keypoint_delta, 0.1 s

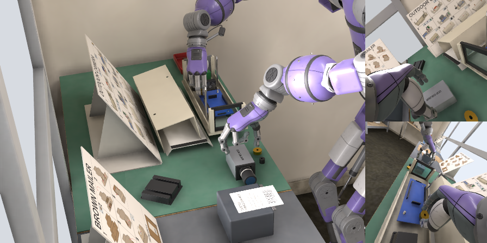R 6 920 1660, 0 100 1, -10 1 -100, 17, tips 14 30 124, 23 63 126, 6 61 125, -10 40 61. L 106 917 1323, 0 100 0, 97 0 23, 70, tips 15 -4 125, 24 -89 126, 7 -90 125, -10 -41 66. Base. Camera 959, -3 53 85, 100 6 0

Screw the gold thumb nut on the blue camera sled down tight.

R501500501507500480493500515t502511497i499492498m500492497r500501498 L500500500t500500500i500500500r500500500 B500500500
